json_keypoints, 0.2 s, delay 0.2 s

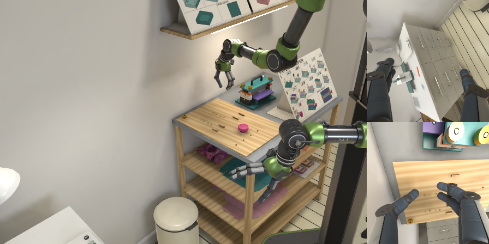R 316 -681 141, -6 13 -99, -65 75 13, 36, tips 0 -27 145, 12 26 146, -12 26 147. L 417 191 198, 76 -7 -65, -64 6 -76, 126, tips 0 75 145, 12 -74 147, -12 -74 147. Base. Camera 677 1037 996, -6 -85 -52, -99 10 -6
{"right": {"points": [322.5, -696.1, 259.6, 333.7, -701.8, 137.0, 297.3, -659.9, 144.5], "thumb": [0.0, -26.8, 145.5], "index": [11.5, 26.4, 146.5], "middle": [-11.5, 26.3, 146.8]}, "left": {"points": [325.4, 198.5, 275.7, 369.7, 194.8, 142.4, 463.7, 186.4, 254.0], "thumb": [0.0, 75.2, 145.4], "index": [11.5, -74.0, 146.6], "middle": [-11.5, -74.0, 146.6]}, "base": [0.0, 0.0, 0.000]}

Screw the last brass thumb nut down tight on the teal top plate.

{"right": {"points": [426.9, -663.0, 231.6, 445.7, -668.0, 109.9, 401.6, -633.2, 114.7], "thumb": [0.0, -27.6, 144.6], "index": [11.5, 26.9, 146.6], "middle": [-11.5, 26.4, 146.7]}, "left": {"points": [325.4, 198.6, 275.6, 369.8, 194.8, 142.4, 463.7, 186.4, 254.0], "index": [11.5, -74.1, 146.5], "middle": [-11.5, -74.1, 146.5]}, "base": [0.0, 0.1, 0.000]}
